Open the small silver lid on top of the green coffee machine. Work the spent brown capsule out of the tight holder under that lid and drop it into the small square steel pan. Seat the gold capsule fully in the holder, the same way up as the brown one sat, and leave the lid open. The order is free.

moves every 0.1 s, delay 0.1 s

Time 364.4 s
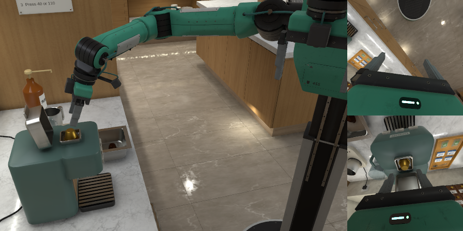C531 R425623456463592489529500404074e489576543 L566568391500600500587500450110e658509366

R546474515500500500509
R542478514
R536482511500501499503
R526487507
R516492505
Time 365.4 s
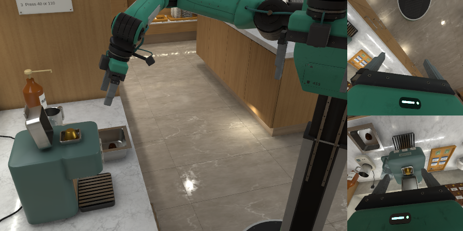C531 R449610463463592489528500404089e497551557 L566567391500600500587500450110e658509366

hold
hold
hold
hold
hold
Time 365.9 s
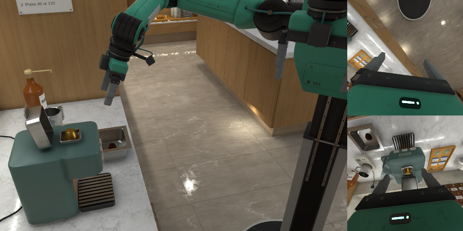C531 R449610463463592489528500404089e497551557 L566567391500600500587500450110e658509366

done
